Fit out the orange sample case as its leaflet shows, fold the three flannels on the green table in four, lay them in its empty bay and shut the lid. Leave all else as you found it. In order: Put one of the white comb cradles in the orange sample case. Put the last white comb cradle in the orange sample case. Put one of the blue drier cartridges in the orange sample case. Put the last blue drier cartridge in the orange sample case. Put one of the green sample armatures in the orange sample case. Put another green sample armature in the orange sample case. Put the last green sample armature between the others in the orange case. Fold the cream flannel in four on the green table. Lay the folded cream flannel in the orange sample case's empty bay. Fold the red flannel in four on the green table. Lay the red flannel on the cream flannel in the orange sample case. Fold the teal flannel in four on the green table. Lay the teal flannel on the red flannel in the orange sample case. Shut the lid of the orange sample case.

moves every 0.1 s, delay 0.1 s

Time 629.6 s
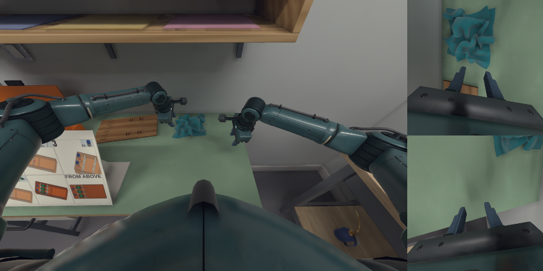C548 R532621354489596527493472596042e599565296 L463617377508593537496537407043e409550303 E500548

R470509529507498502500 L500513505503500502500
R470509529506498502500 L499514504503500502500
R470509529506498502500 L499514504503501501500
R470508530507498502500 L499513504503501501500e503502501
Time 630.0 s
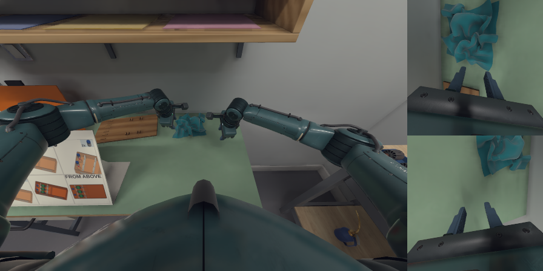C548 R520625367486593535490464593042e586568301 L463622379507591541495541409043e410553304 E500548

R470508530507498502500 L500512505503500501500e505502502
R471508529507498503500 L500512505503500502500
R471508529507498503500 L499513504503500502500
R470508529506498502500 L499514504503500501500
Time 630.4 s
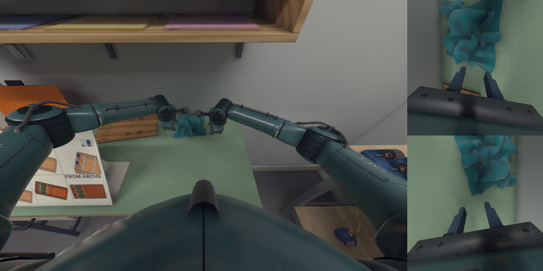C548 R508628379482589543489455589042e572570305 L463627381505589545493545411043e412554304 E500548

R471507528506498502500 L499513504503500501500
R483504518
R494502507
R501500501501500500500
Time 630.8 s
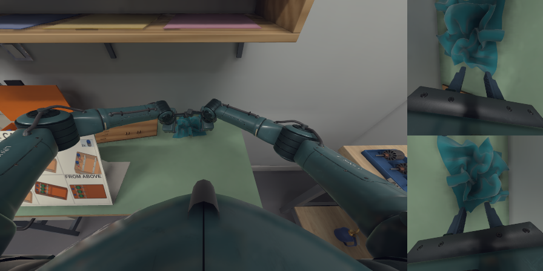C548 R500631386479586546488451586042e561570306 L463631382504588547493547412043e413556304 E500548

L500500500
R500500500
Le502492503
L501500500e504485505
